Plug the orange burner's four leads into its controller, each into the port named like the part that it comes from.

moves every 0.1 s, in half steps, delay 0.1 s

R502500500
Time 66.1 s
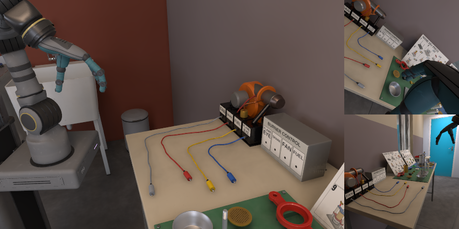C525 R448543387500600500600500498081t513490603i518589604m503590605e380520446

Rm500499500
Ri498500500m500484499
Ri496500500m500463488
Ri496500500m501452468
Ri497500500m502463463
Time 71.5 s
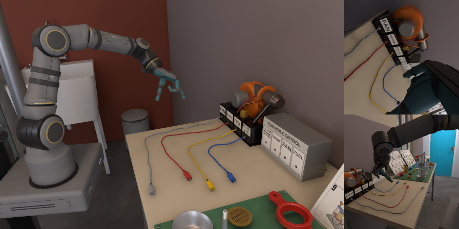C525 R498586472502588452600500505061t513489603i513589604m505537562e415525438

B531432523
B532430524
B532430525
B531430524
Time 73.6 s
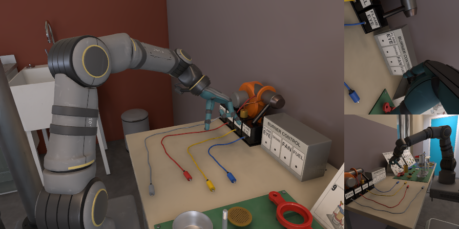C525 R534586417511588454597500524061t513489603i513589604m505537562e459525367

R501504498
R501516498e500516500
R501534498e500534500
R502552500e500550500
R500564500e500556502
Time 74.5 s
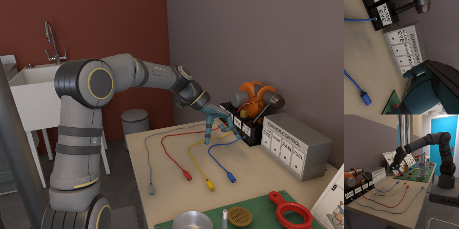C525 R534600417512588454597500524061t513489603i513589604m505537562e459539368

R500538498e499552496
R500522498
hold
R502500500
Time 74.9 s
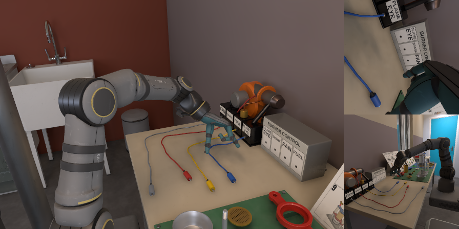C525 R533606417511588454597500524061t513489603i513589604m505537562e459545367

hold
hold
hold
R503506495t500503501i500497501
R504512493t500508501i499492501
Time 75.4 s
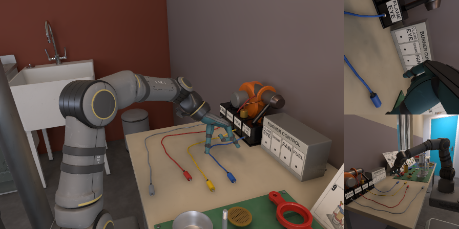C525 R534606417511588454597500524060t513490603i513588604m505537562e459545367

R506518490t500511497i500489496
R508520490t500511493i500488491
R507522488t500511487i500488486
R507522488t500510489i500490490
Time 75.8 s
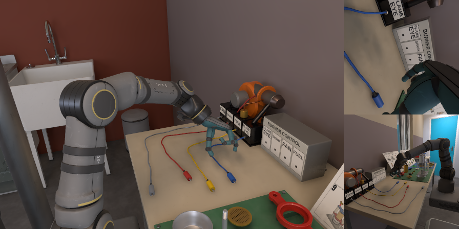C525 R535609415511588454597500524035t513506596i513570594m505537562e459545368

R507522488t500512492i500490495
R507522488t501511497i501491499
R510522489t501509499i501495500
R510522489t501504500i501496500
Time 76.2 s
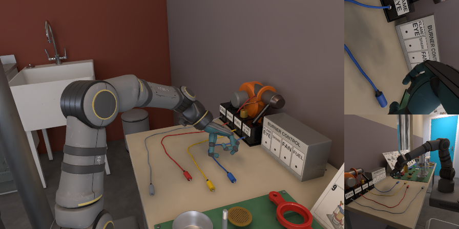C525 R536613414511588454597500524019t514517591i514561592m505537562e459545368

R508522490t500501500i500498500
R507522488
R507520488t500501500
R507522488t500500499i501498499
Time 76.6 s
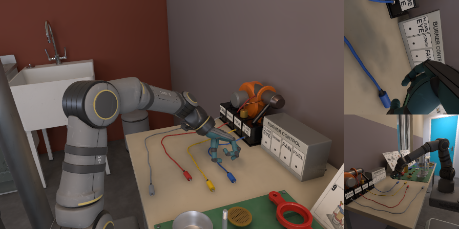C525 R537617412511588453597500524017t514518591i514559592m505537562e460546368

R508522490t500503498i501495498m500500498
R508522490t500501500i500501500m500499500
R508520490i499502500m500500501
R507522488i499503501m500500501
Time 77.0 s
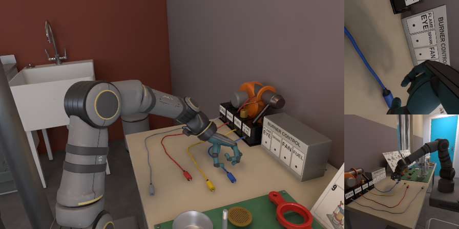C525 R538620411511588454597500524015t514520590i514558591m505536562e460546369

R507526486
R507530484
R506530482
R505526485
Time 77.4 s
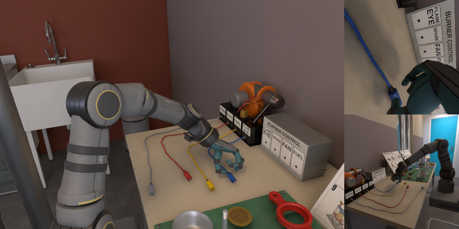C525 R539625408511588453597500524016t514520591i514560591m505537562e461547370

R504518489
hold
hold
Rt500503500i500497500
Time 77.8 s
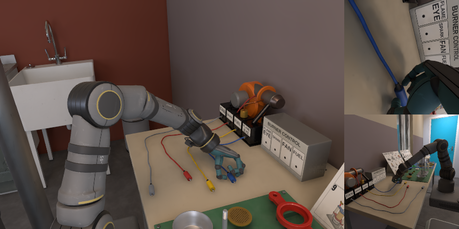C525 R539627407511588454597500524016t514520591i514559591m505537562e461547370

Rt501505500i501495500
hold
Ri501495500
Ri500495500
Rt500501499i500495500
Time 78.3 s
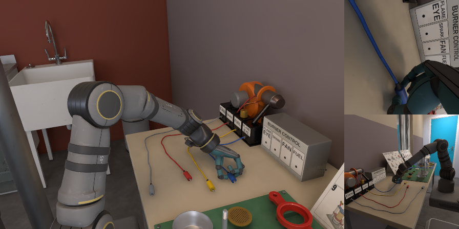C525 R539627407511588454597500524008t515524591i515554592m505537562e461547370

Rt500502500i500495500
Rt500500499i500499500
Rt500502499i501498499m500500499
Rt500505497i501495496m500500497
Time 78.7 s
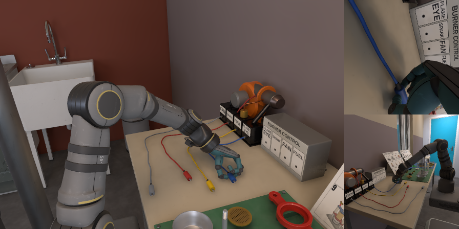C525 R539627407511588454597500524006t515525591i515551592m505537562e461547370

Rt501508497i502492496
Rt501507497i501493496m500500497
Rt501507498i501492497m500500497
Rt501508497
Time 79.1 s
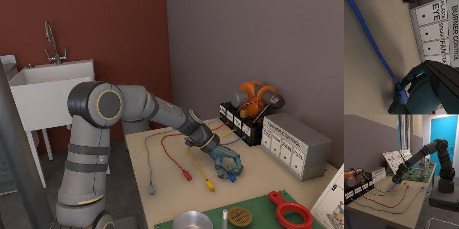C525 R539627407511588454597500524004t515526590i516550591m505537559e461547370

Rt500506498i501493497m500500497
Rt500504499i501496498
Rt500503499m500500497
Rt500501499i500498499m500500499
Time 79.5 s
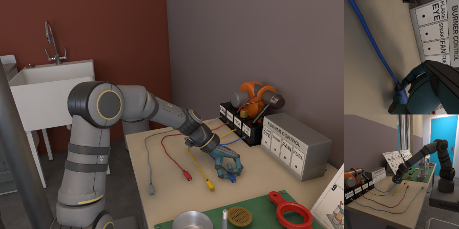C525 R539627407511588454597500524005t515526590i515550592m505537556e461547370

Rt500501500i500499500m500500501
Rt500499500i500501500m500500502
Rt500498500i500501500
Rt500498500i500502500
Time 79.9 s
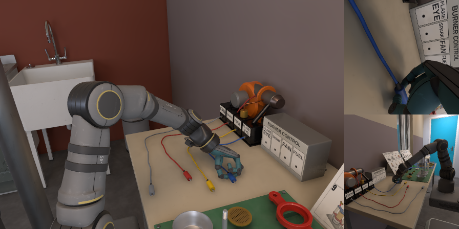C525 R539627407511588454597500524006t515525591i515551592m505537556e461547370

Rt500497500i500503500
Rt500497500i500504500
Rt500499500
Ri499501500
